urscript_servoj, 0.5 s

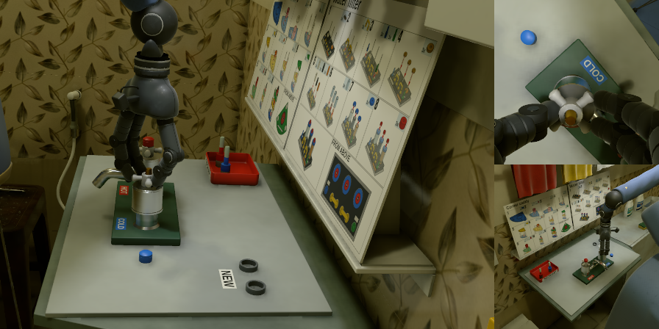R joints 133 30 -114 132 -65 27 38, 542 -83 124, -1 0 -100, -88 47 0, 30, tips 0 -27 176, 15 26 178, -15 26 178. Torso joints 506. Camera 816 -1072 510, -9 94 -33, 99 13 10
servoj([2.3176, 0.5187, -1.9932, 2.2975, -1.1314, 0.4644, 0.6627])
rq_move(204)
set_thumb([0.000, -0.027, 0.176])
set_index([0.015, 0.026, 0.178])
set_middle([-0.015, 0.026, 0.178])
set_torso([0.506])

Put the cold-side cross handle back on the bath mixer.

servoj([2.3168, 0.5187, -1.9933, 2.2986, -1.1308, 0.4635, 0.6632])
rq_move(181)
set_thumb([0.000, -0.034, 0.176])
set_index([0.015, 0.032, 0.178])
set_middle([-0.015, 0.032, 0.178])
